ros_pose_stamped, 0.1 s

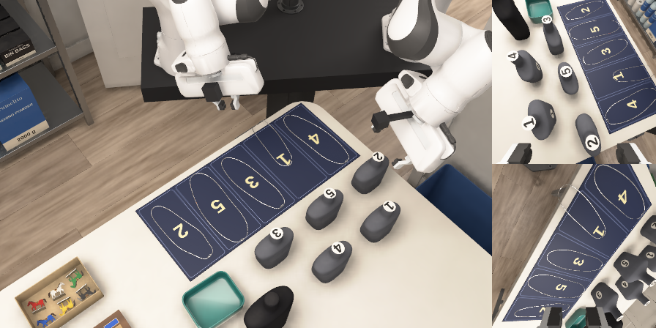R 443 -249 176, 31 26 -91, 34 87 36, 22. L 624 74 229, 9 -51 -86, -97 -23 4, 80. Camera 1222 -284 1110, -55 6 -84, 9 100 1
right_pose: {position: {x: 0.4433, y: -0.2493, z: 0.1765}, orientation: {x: 0.197, y: 0.958, z: 0.163, w: 0.129}}
right_gripper: {position: 0.0218}
left_pose: {position: {x: 0.6240, y: 0.0736, z: 0.2289}, orientation: {x: 0.760, y: -0.593, z: 0.197, w: 0.180}}
left_gripper: {position: 0.0800}

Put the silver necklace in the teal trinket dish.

right_pose: {position: {x: 0.4280, y: -0.2115, z: 0.1466}, orientation: {x: 0.059, y: 0.980, z: 0.131, w: 0.141}}
left_pose: {position: {x: 0.6239, y: 0.0736, z: 0.2289}, orientation: {x: 0.760, y: -0.593, z: 0.197, w: 0.180}}
